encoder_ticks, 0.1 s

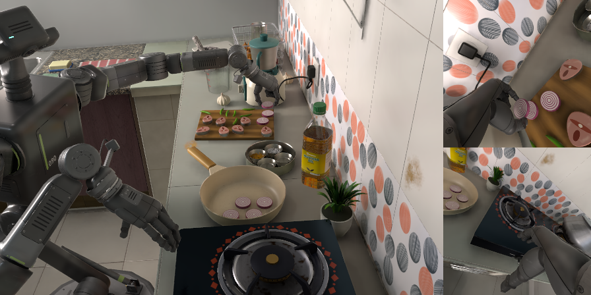R joints 69 59 -40 130 -118 101 -124, 434 -244 985, 0 0 -100, 100 0 0, 96, tips 15 -12 123, 21 106 124, 4 106 125, -13 107 122, -28 104 102. L joints 75 65 -62 55 76 -54 -18, 587 617 867, 1 21 -98, -100 4 0, 26, tips 15 -17 124, 16 -73 125, 7 -44 69, -10 -41 62, -21 -40 56. Torso joints 225. Base. Camera 763 -859 1631, -21 81 -54, 98 20 -7
2838,2715,1589,3532,711,3192,632,96,15,-12,123,21,106,124,4,106,125,-13,107,122,-28,104,102,2902,2786,1347,2677,2918,1436,1844,26,15,-17,124,16,-73,125,7,-44,69,-10,-41,62,-21,-40,56,225,0,0,2048

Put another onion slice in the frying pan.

2838,2716,1589,3532,711,3192,632,96,15,-12,123,21,106,124,4,106,125,-13,107,122,-28,104,102,2902,2790,1346,2702,2908,1430,1866,12,16,-21,123,16,-70,125,7,-44,70,-10,-41,62,-21,-40,55,225,0,0,2048
